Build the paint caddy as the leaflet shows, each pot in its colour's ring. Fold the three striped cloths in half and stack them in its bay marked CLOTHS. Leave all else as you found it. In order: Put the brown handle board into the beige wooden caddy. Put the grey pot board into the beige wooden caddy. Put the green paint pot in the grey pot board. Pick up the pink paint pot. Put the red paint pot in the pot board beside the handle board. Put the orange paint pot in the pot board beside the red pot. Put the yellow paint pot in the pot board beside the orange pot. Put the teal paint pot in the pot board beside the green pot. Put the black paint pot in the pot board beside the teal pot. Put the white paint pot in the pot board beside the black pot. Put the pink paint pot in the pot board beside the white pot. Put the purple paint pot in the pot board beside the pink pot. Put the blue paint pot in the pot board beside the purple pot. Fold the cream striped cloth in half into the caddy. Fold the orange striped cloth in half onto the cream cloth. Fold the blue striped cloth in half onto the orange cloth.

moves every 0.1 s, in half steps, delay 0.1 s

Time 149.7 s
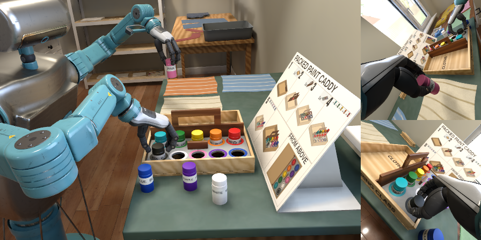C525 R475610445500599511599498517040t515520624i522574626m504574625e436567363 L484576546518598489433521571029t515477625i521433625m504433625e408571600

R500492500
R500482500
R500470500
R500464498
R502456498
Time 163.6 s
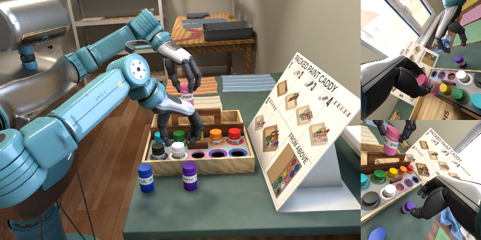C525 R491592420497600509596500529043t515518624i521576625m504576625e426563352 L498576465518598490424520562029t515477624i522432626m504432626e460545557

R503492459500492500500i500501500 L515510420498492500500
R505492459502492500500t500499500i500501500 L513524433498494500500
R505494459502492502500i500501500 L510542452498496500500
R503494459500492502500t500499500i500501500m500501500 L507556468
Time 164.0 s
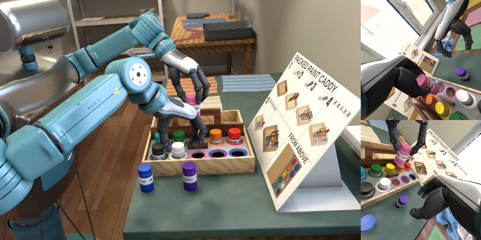C525 R492591412497600509594500534045t515517624i521576625m504577625e422564348 L501578449518598490421520558029t515477624i522432626m504432626e465543539

R502492463500492500500 L504566485
R502492465500492500500t500499500i500501500 L501570496e510528496
R503494471500494500500 L500562500
R502496477500496500500 L498552502
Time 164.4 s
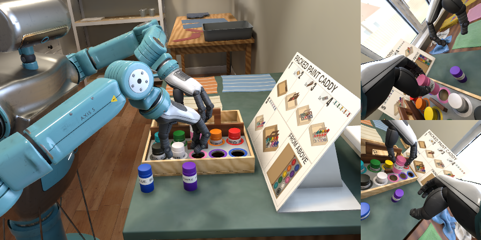C525 R493589403496599510591500541047t515516624i521577625m504578625e419565346 L502592443518598490420520556029t515477624i522432626m504432626e468549536

R501498482 L498538502
R500498488500498500500 L500526500
L500512500
R500500498 L500504500
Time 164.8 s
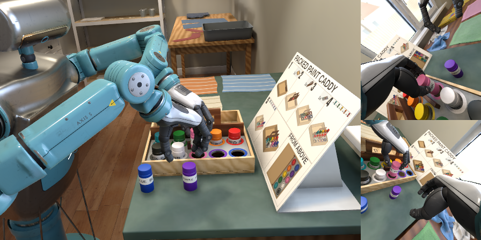C525 R493589399496599510590500543047t515516624i521578625m504578625e418565345 L502601443518598490420520557029t515477624i522432626m504432626e469554536

hold
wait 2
Lt501484496i499511496
hold
hold
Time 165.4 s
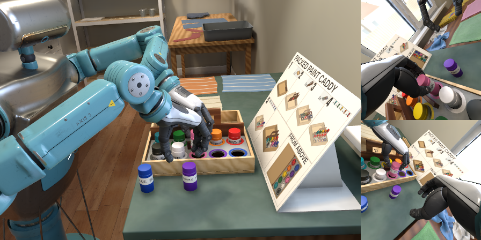C525 R493589399496599510590500543047t515516624i521578625m504578625e418565345 L502601443518598490420520557029t515477624i521432626m504432626e469554536

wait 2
L500500500
L500502500
L500504500
L500506500
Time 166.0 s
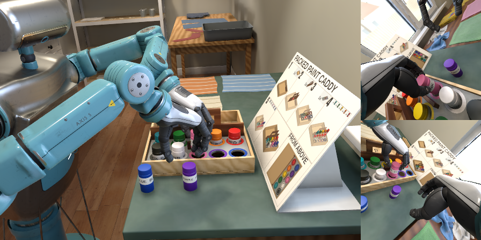C525 R493589399496599509590500543047t515516624i521578625m504578625e418565345 L502601443518598490420520557029t515477624i521432625m504432626e469554536

L500508500
L500508500
L500510500
L500510500
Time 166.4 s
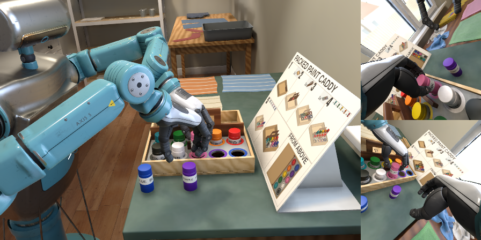C525 R493589399496599509590500543047t515516624i521578625m504578625e418565345 L502603443518598490420520557029t515477624i521432625m504432626e470555536

L500510500
L500510500
L500512500
L500512500
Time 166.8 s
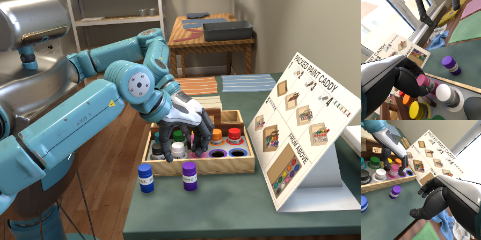C525 R493589399496599509590500543047t515516624i521578625m504578625e418565345 L502605443518598490420520557029t515477624i521432625m504432626e470557536

L500510500
L500510500
L500512500
L500512500
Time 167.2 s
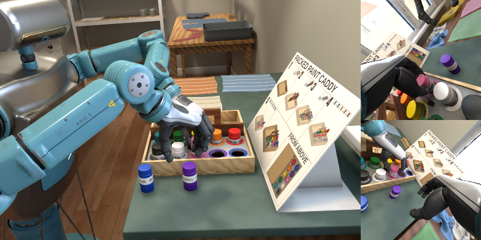C525 R493589399496599509590500543047t515516624i521578625m504578625e418565345 L502608443518598490420520557029t515477624i521432625m504432626e470558536

L498510500e500496498
L498510500e500496498
L500508500e501504494
L500508500
